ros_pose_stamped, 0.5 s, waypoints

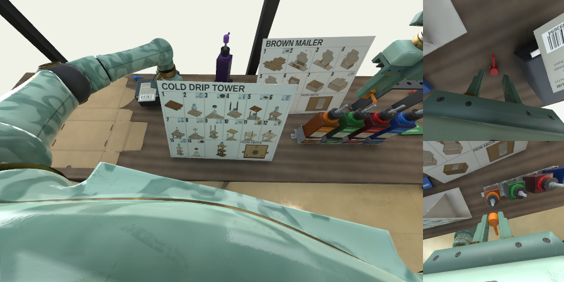R 494 -337 279, -1 0 -100, 16 -99 0, 21. L 560 293 52, 1 0 -100, 45 89 0, 40. Base. Camera 121 14 567, 42 10 -90, 22 -97 0
right_pose: {position: {x: 0.4938, y: -0.3373, z: 0.2789}, orientation: {x: -0.997, y: -0.080, z: 0.003, w: 0.001}}
right_gripper: {position: 0.0209}
left_pose: {position: {x: 0.5596, y: 0.2930, z: 0.0523}, orientation: {x: 0.232, y: 0.973, z: 0.001, w: 0.003}}
left_gripper: {position: 0.0399}
base: {forward: 0.0000, left: 0.0000, turn_left: 0.000}

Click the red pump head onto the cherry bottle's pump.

right_pose: {position: {x: 0.4938, y: -0.3372, z: 0.2790}, orientation: {x: -0.997, y: -0.080, z: 0.003, w: 0.001}}
right_gripper: {position: 0.0111}
left_pose: {position: {x: 0.5593, y: 0.2938, z: 0.0142}, orientation: {x: 0.227, y: 0.974, z: 0.001, w: 0.002}}
base: {forward: 0.0001, left: 0.0002, turn_left: 0.000}
